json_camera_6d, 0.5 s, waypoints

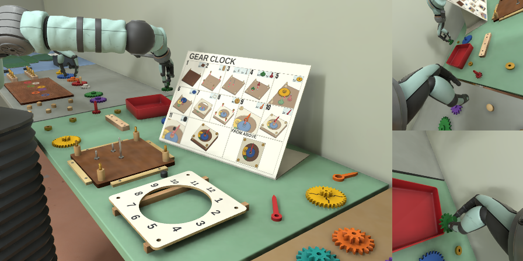R -108 -180 1436, 3 93 36, 40 -34 85, 4, tips 13 27 105, 13 49 106, 6 38 54. L -494 -223 1487, 2 94 35, -100 3 -1, 14, tips 13 -20 104, 13 -58 105, 5 -36 62. Base. Camera 461, -2 -93 -36
{"right": {"position": [-0.108, -0.180, 1.436], "rotation": [-0.917, -0.117, 0.381, 0.397, -0.342, 0.852], "gripper": 0.004, "thumb": [0.013, 0.027, 0.105], "index": [0.013, 0.049, 0.106], "middle": [0.006, 0.038, 0.054]}, "left": {"position": [-0.494, -0.223, 1.487], "rotation": [0.018, 0.352, -0.936, -1.000, 0.027, -0.009], "gripper": 0.014, "thumb": [0.013, -0.020, 0.104], "index": [0.013, -0.058, 0.105], "middle": [0.005, -0.036, 0.062]}, "base": [0.000, 0.000, 0.000]}

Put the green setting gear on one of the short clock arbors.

{"right": {"position": [-0.179, -0.187, 1.411], "rotation": [-0.926, -0.118, 0.358, 0.377, -0.335, 0.864], "gripper": 0.000, "thumb": [0.014, 0.036, 0.102], "index": [0.014, 0.040, 0.103], "middle": [0.006, 0.038, 0.054]}, "left": {"position": [-0.494, -0.224, 1.487], "rotation": [0.018, 0.352, -0.936, -1.000, 0.028, -0.009], "gripper": 0.014, "thumb": [0.013, -0.020, 0.105], "index": [0.013, -0.059, 0.105], "middle": [0.005, -0.036, 0.063]}, "base": [0.000, 0.000, 0.000]}
